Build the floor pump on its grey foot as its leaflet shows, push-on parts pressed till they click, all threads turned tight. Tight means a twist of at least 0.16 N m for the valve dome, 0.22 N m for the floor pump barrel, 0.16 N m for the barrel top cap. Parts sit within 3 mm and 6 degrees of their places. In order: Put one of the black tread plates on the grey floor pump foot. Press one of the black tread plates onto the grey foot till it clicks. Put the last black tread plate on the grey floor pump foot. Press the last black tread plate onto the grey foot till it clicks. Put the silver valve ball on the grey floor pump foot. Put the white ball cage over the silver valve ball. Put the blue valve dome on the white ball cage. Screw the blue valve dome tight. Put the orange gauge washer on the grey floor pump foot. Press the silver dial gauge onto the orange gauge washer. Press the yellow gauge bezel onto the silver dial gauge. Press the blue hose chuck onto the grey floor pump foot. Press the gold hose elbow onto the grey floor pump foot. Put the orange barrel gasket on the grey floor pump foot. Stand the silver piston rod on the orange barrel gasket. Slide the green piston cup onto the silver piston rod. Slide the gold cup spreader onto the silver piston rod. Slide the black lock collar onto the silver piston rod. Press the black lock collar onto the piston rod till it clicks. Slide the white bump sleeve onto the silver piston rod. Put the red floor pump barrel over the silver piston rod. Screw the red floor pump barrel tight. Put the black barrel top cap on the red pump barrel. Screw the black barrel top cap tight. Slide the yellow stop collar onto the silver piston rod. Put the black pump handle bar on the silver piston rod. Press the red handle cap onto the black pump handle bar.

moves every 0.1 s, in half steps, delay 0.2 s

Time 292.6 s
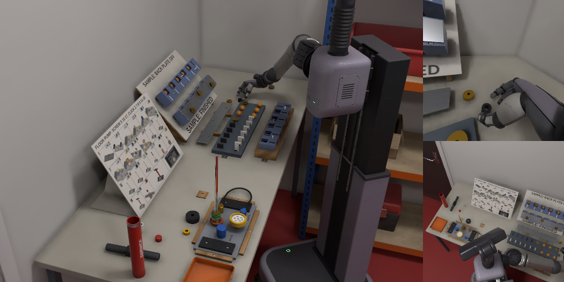C532 R540774792444578474457500590023t513515605i513564605m505536563r492534555e597687737

Rt500499500i500501500m500500501r500500501
hold
R500500498
Rt500504500i500496500
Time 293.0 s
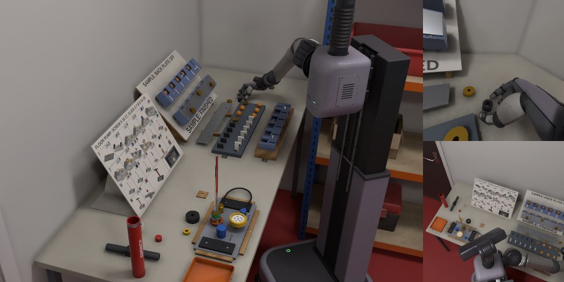C532 R539777792444578474457500590018t513518605i513561605m505536561r492533555e596691736

Rt500505500
Rt500505500i500496500
Rt500505500i500496500
Rt500504500i500496500
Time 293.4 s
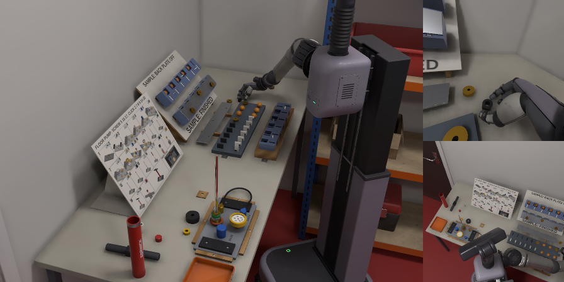C532 R539778792444578474457500590016t513519605i513559605m505536562r492534555e596691736

Rt500504500i500496500
Rt500504500i500496500
Rt499505500i500496500
Rt500503499i500497499
Rt500506498i501493498m500500498r500500498
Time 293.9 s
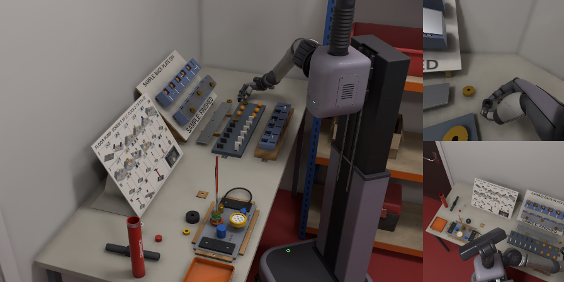C532 R539778792444578474457500590008t513525605i513555606m505536562r492534555e596691736

R498496498t500506498m500500497
R500490498t501508498i501493498r500500497
R500484498m500500497
R500474496r500500498
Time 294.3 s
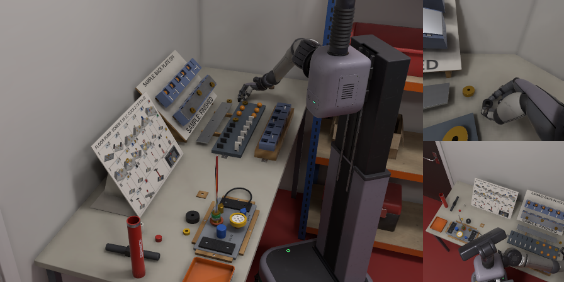C532 R539777792444578474457500590007t513526604i513554605m505537560r492534554e596691736

R498466496m500500497r500500498e502462508
R498456496
R498454496m500500497r500500498
R500462496
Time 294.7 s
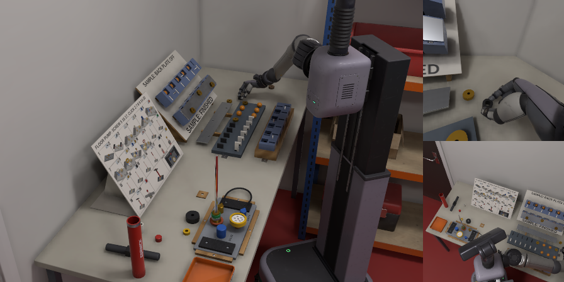C532 R540774792444579474457500590006t513526605i513553605m505537557r492534551e597687737

R500474496
Rm500501499r500501499
R498494498
hold
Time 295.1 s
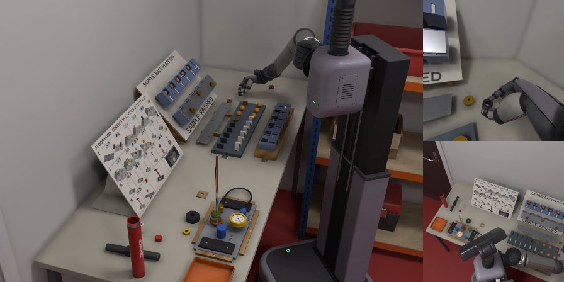C532 R540768792444579474457500590006t513526605i513553605m506537555r492534550e598681738

hold
Rr500501499
hold
R500494498
R500474498
R500450496
R500424496
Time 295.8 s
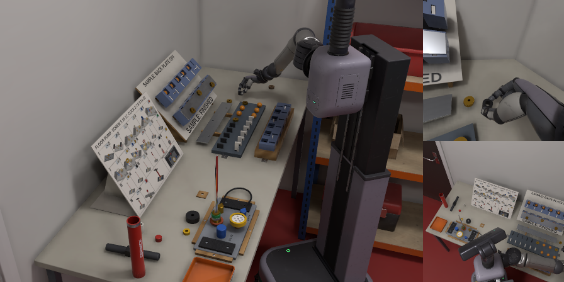C532 R539768792444578474457500590007t513526605i513553605m506538554r492536548e598681738

R500406496
R498406496500500500500
R496418498
R494446496
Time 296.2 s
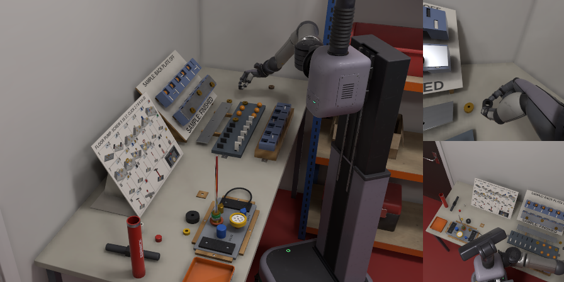C532 R540760792444579474457500590007t513526605i513553605m506538554r492536548e601672738

hold
R498488498
R498494498
hold
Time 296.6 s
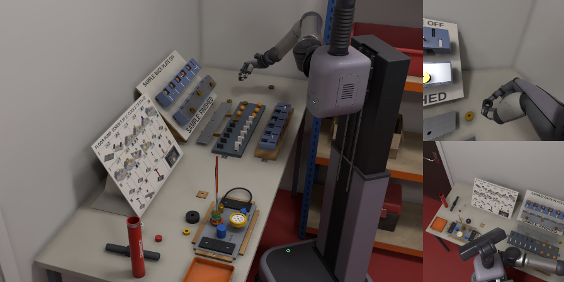C532 R539748792444579474458500591007t513526605i513553605m506538554r492536548e603664738

hold
B500501500
B499508500
B497522500
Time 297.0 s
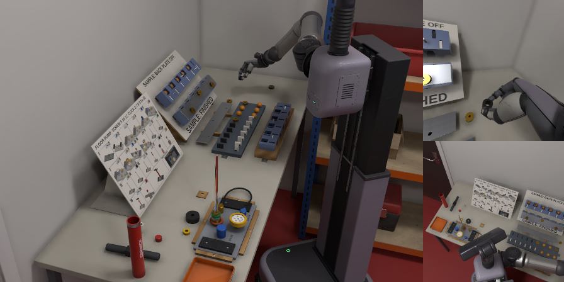C532 R539748792444579474457500590007t513526605i513553605m506538554r492536548e603663738

B494537500
B493548500
B492554500
B492556499
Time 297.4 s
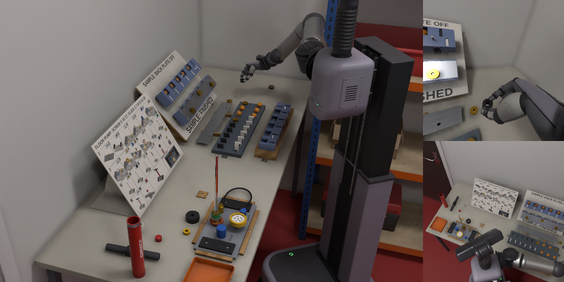C532 R541749787444579473457500590007t513526605i513553605m506538554r492536548e607663729

B492552499
B494543500
B495531500
B498517500
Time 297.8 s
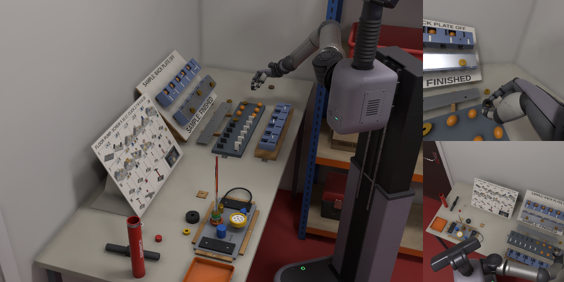C532 R553747762444579474458500591007t513526605i513553605m506538554r492536548e617663708

B501507500
B506507500
B511515500
B517524500
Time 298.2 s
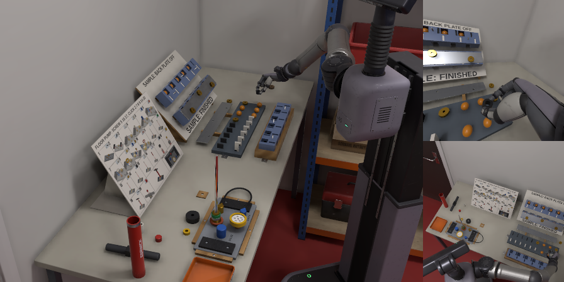C532 R557748753444578474458500591007t513526605i513553605m506538554r492536548e620663699

B522532500
B527539500
B531544500
B534548501
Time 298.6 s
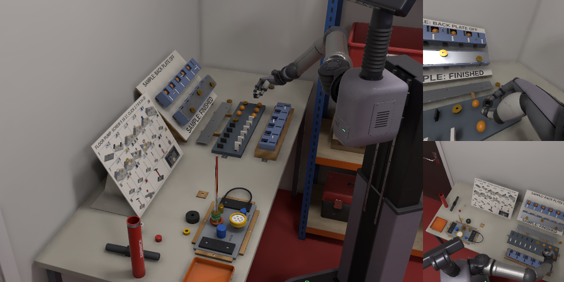C532 R553748745444579474458500591007t513526605i513553605m506538554r492536548e616663688

B536552501
B538554500
B539555500
B538555500
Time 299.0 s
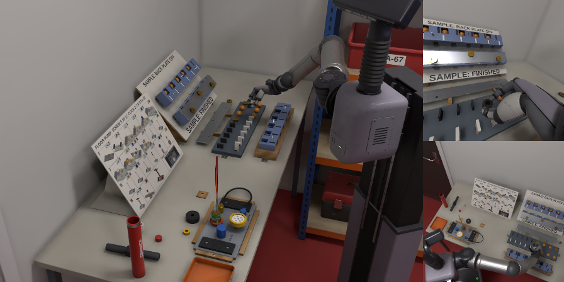C532 R543748719444579474457500590007t513526605i513553605m506538554r492536548e607663664

B537554500
B535551500
B533547500
B530542500
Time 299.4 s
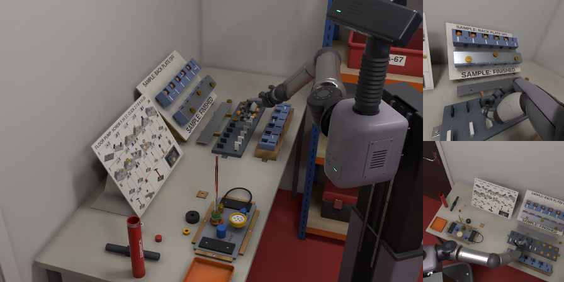C532 R535748694444579474457500590007t513526605i513553605m506538554r492536548e598663636

B525536501
B520529501
B515522500
B510514500
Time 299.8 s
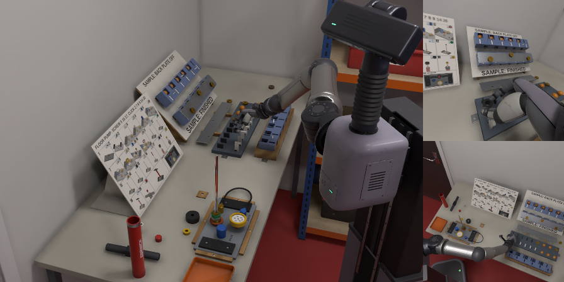C532 R526748668444579474457500590007t513526605i513553605m506538554r492536548e590663614

hold
B502494500
B503479500
B505465500
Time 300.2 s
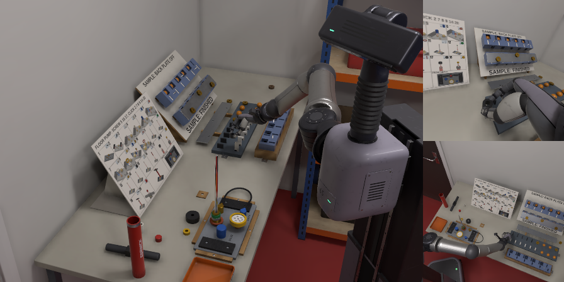C532 R523748661444579474457500590007t513526605i513553605m506538554r492536548e587663607

B507454501
B508447501
R498500500 B508444501
B508447501
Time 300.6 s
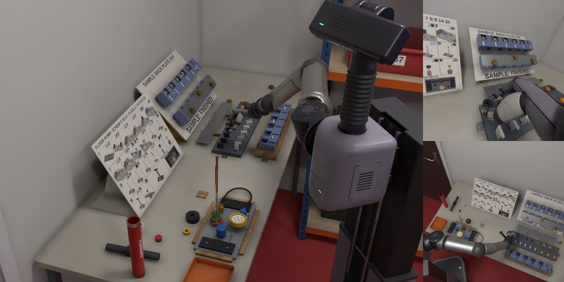C532 R518748673444579474457500590007t513526605i513553605m506538554r492536548e581663619

B507455501
B505467501
B503481500
hold
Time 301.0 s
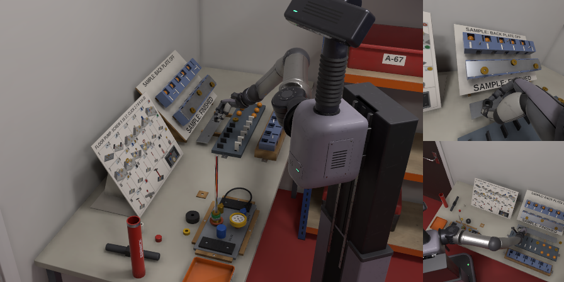C532 R507748695444579473457500590007t513526605i513553605m506538554r492536548e572663640

hold
hold
hold
hold
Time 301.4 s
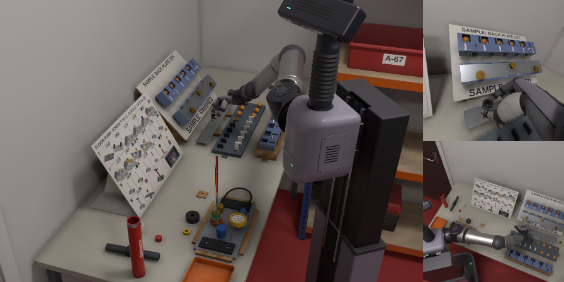C532 R505748699444579473457500590007t513526605i513553605m506538554r492536548e570663645

hold
hold
hold
R478482491500492500500
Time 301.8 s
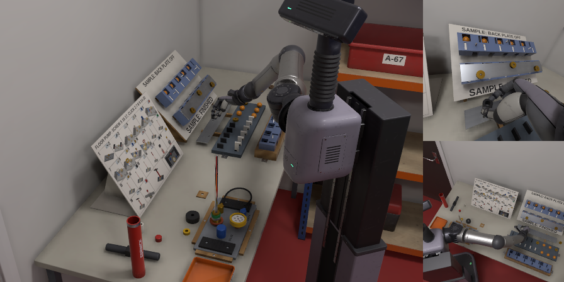C532 R505748699444579473457500590007t513526605i513553605m506538554r492536548e569663645

R455466485500484500500
R427444476500474500500
R408426469500466500500
R394416464500460500500
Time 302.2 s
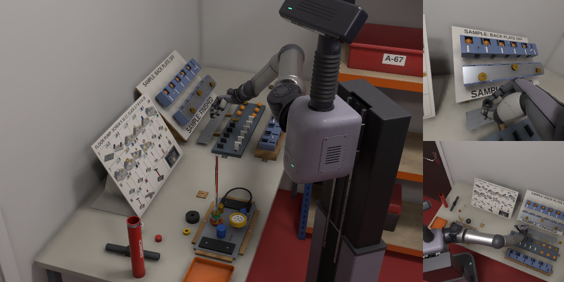C532 R503746698445579472454500589007t513526605i513553605m506538554r492536548e568662645

R386412460500456500500
R387416448498454500500
R392420434498452500500
R405428415500450500500
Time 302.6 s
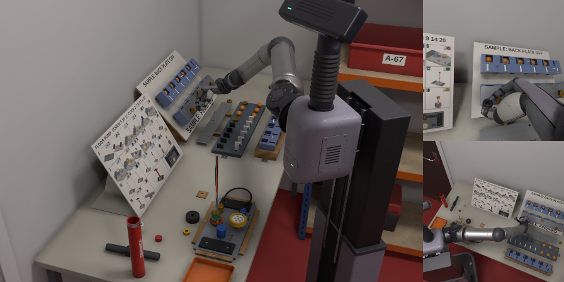C532 R488733693452579461437499578007t513526605i513553605m506538554r492536548e558655645

R422438397500450500500e464472490
R441454379500450500500
R460468364500450500500
R474482354500452500500
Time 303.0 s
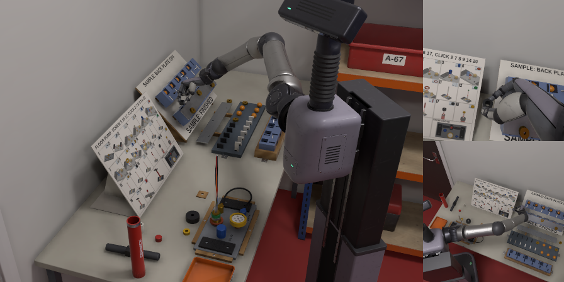C532 R472722681464579450419500558007t513526605i513553605m506538554r492536548e551651643

R486490351500454500500
R492494347500454500500e503476490
R494496347500454500500e497478490
R495498345500454500500
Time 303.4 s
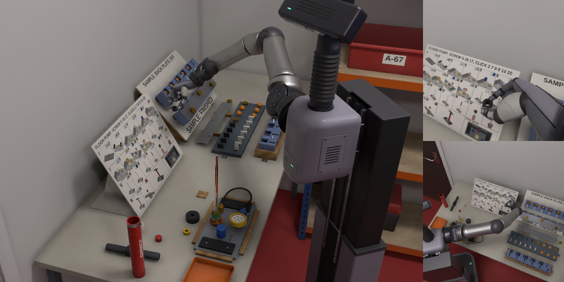C532 R467718662477579443407500538007t513526605i513553605m506538554r492536548e550646641

R495498345500456500500
R495498345500456500500
R496498348500456500500
R497498346498456498500e466498496
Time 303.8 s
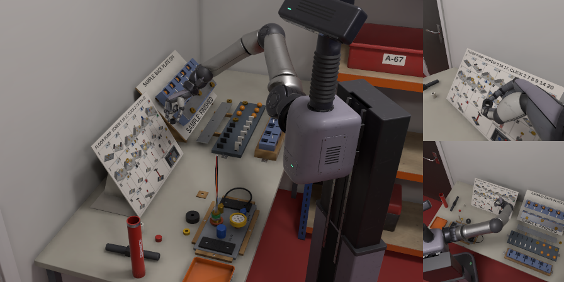C532 R467718638492579439401500514007t513526605i513553605m506538554r492536548e550643640

R497498346498454498500e458498494
R503494346500454500500
R510490348500452500500
R528480355500452500500
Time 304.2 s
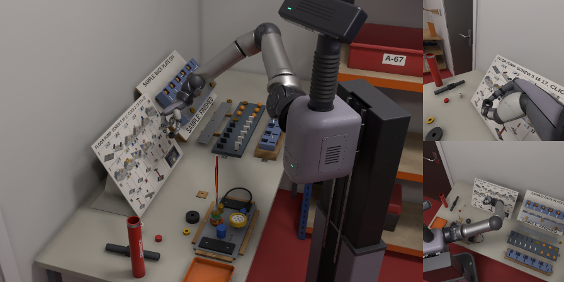C532 R466718611509579439401501486007t513526605i513553605m506538554r492536548e546642639

R547470366500450500500e477486487
R573458384500450500500e495472484
R594448401500450500500e515460483
R609440420500452500500e535454482
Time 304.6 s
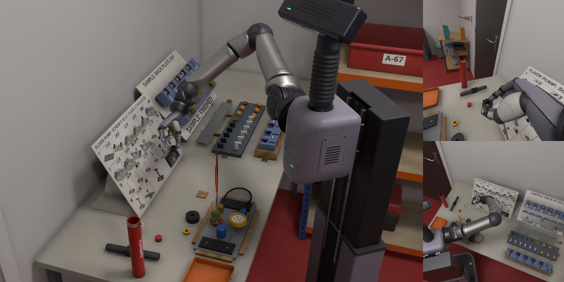C532 R470716588525579444408501461007t513526605i513553605m506538554r492536548e540641638

R618436434500452500500e549452481
R619436447500456498500e557454481
R613444454500460498500e557462481
R586474467498470498500e537480490
